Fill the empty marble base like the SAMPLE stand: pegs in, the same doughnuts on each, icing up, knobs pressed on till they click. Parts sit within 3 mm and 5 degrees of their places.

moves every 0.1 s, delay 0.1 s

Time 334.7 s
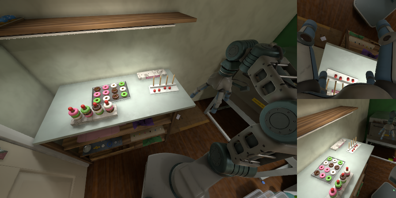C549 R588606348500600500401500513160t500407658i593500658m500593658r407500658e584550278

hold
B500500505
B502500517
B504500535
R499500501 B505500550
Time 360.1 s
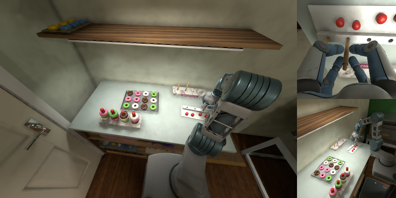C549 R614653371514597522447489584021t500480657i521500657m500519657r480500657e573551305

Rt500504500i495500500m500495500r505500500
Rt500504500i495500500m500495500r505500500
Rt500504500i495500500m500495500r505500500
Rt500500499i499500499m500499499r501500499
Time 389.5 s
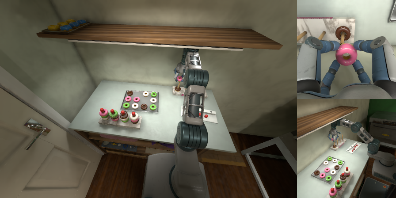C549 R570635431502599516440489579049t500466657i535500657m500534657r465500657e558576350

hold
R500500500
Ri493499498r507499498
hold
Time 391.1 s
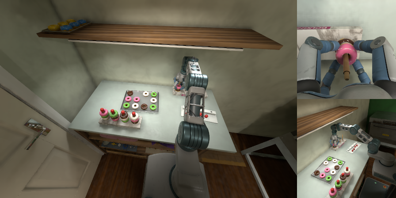C549 R572658431497600508440492580049t500466657i535500657m500534656r465500657e563585355

Ri493498498r507498498
Ri493498498r507498498
Ri494499498m500495499r507499498
R500500500t500502499i497499499m500498499r503499499
R500501500t500499500i501500500m500501500r499500500
Rt500497500i503500500m500503500r497500500
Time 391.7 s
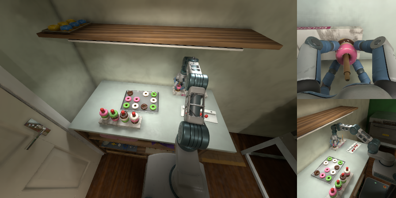C549 R572658431497600508440491580050t500465657i535500657m500535657r464500657e563585355

Rt500495500i505500500m500504500r495500500
R500492500t500487500i513500500m500513500r487500500
R500479500t500487500i513500500m500514500r487500500
R500472500
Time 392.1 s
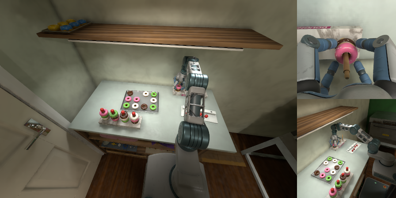C549 R572656431497600508440491580068t500456657i544500657m500543657r455500657e563585355

R499473500t500496500m500505500
R500476499e514513503
R499479498500500499500e510506500
R496482497501500499500e503497497
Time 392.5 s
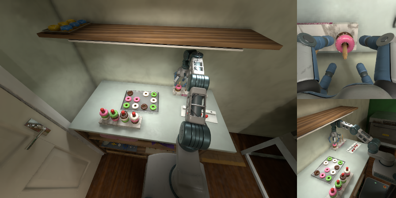C549 R573644432498600509440492580082t500449657i551500657m500550657r449500657e566588356

R484485497502500499500e501500499
R477488497502500498500e501508502
R473492496502499498500
R469492495502499499500
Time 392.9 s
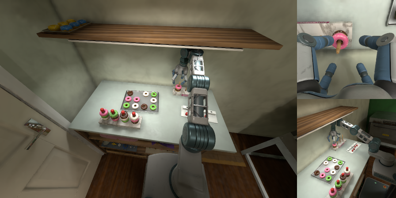C549 R566638431501599512440491580082t500449657i551500657m500550657r449500657e567589356

R466493495502499500500
R466496495501499501500
R468500495
R467504496500499502500
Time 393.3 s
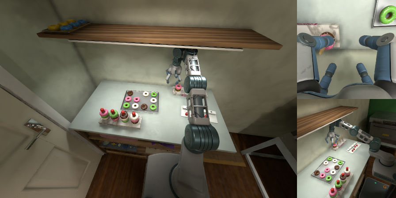C549 R551636429501599514439489579082t500449657i551500657m500550657r449500657e563590356

R467508496
R469510496
R470512496499499501500
R469514496
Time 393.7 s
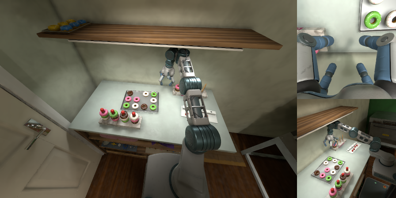C549 R538639427500599514439489578082t500449657i551500657m500550657r449500657e558592357

R469514496500499501500
R470514495
R471513495500499501500
R470513496
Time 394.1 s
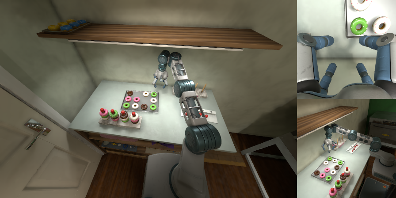C549 R525645425499599514438488577082t500449657i551500657m500550657r449500657e552598358

R469512496
R468512496500499500500
R468510496
R468510496500499499500
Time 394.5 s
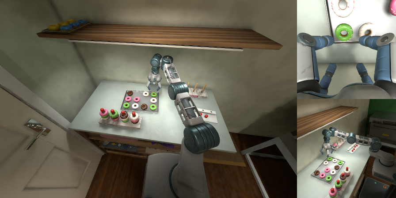C549 R511650423498599514437488577082t500449657i551500657m500550657r449500657e544603358

R468509496
R470508496500499499500
R475507497500500498500
R482505498501500498500
